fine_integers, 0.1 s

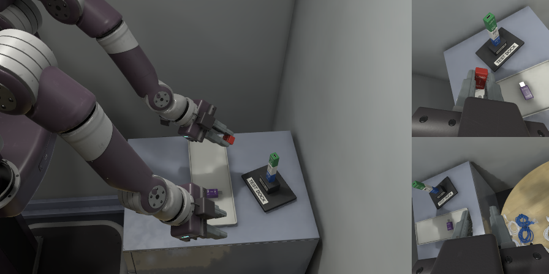R 500 -243 221, 59 16 -79, -5 -97 -23, 32. L 542 43 155, 73 -2 -69, -42 -80 -43, 19. Base. Camera 438 -692 1006, 5 66 -75, 100 -6 1
49960,-24279,22063,-27871,1807,-9050,3224,54217,4252,15472,-25442,8611,-11036,1884,0,0,0

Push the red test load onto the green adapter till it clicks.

49961,-24274,22067,-27873,1802,-9049,3224,55703,3249,16460,-25098,6730,-12323,39,-4,8,0
